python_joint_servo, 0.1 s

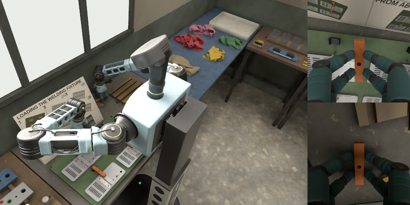R joints 73 26 -98 58 -96 68 48, 567 -190 -7, 1 0 -100, -98 22 -1, 18, tips 19 -17 131, 19 17 131, -19 17 131, -19 -16 131. L joints 92 48 -111 121 -100 72 -9, 379 151 89, 0 0 -100, 11 -99 0, 11, tips 19 14 130, 19 -13 131, -19 -13 131, -19 14 131. Torso joints 765. Base. Camera -289 628 1139, 34 -62 -70, -82 -57 10
right.servo_j([1.267, 0.446, -1.718, 1.019, -1.673, 1.183, 0.831])
right.gripper.move(0.018)
right.move_thumb(0.019, -0.017, 0.131)
right.move_index(0.019, 0.017, 0.131)
right.move_middle(-0.019, 0.017, 0.131)
right.move_ring(-0.019, -0.016, 0.131)
left.servo_j([1.606, 0.833, -1.946, 2.119, -1.740, 1.262, -0.152])
left.gripper.move(0.011)
left.move_thumb(0.019, 0.014, 0.130)
left.move_index(0.019, -0.013, 0.131)
left.move_middle(-0.019, -0.013, 0.131)
left.move_ring(-0.019, 0.014, 0.131)
torso.move(0.765)
base.move(0.000, 0.000, 0.000)

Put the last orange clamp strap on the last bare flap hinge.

right.servo_j([1.266, 0.445, -1.718, 1.016, -1.674, 1.183, 0.830])
right.gripper.move(0.010)
right.move_thumb(0.019, -0.012, 0.131)
right.move_index(0.019, 0.013, 0.131)
right.move_middle(-0.019, 0.012, 0.131)
right.move_ring(-0.019, -0.011, 0.131)
left.servo_j([1.607, 0.832, -1.945, 2.118, -1.739, 1.263, -0.152])
left.gripper.move(0.000)
left.move_thumb(0.019, 0.005, 0.127)
left.move_index(0.019, 0.002, 0.124)
left.move_middle(-0.019, 0.002, 0.124)
left.move_ring(-0.019, -0.001, 0.124)
